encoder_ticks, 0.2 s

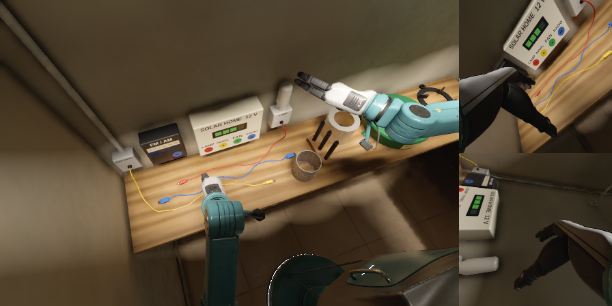R joints 78 34 -79 119 -4 -54 31, 566 -17 369, 90 1 -43, 24 82 52, 96, tips 15 -12 123, 21 106 124, 4 106 125. L joints 14 33 2 130 26 -98 12, 434 327 177, 1 12 -99, -100 5 0, 96, tips 15 12 123, 21 -106 124, 4 -106 125. Torso joints 351. Base. Camera 218 341 821, 47 -15 -87, -35 -94 -3
2935,2429,1152,3403,2002,1432,2403,96,15,-12,123,21,106,124,4,106,125,2207,2418,2066,3526,2340,937,2186,96,15,12,123,21,-106,124,4,-106,125,351,0,0,2048

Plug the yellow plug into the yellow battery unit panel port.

2900,2441,1155,3446,2119,1257,2563,96,15,-12,123,21,106,124,4,106,125,2207,2418,2066,3526,2339,937,2186,96,15,12,123,21,-106,124,4,-106,125,351,0,0,2048
